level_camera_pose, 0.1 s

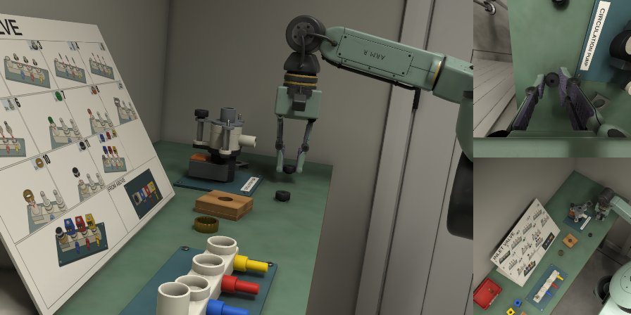R 128 218 995, 0 100 0, -99 0 10, 24. Base. Camera 261, 2 21 98, 99 -10 0
R532555499500600500401500510024 B500500500

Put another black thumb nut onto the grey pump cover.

R529543499500600500400500504020
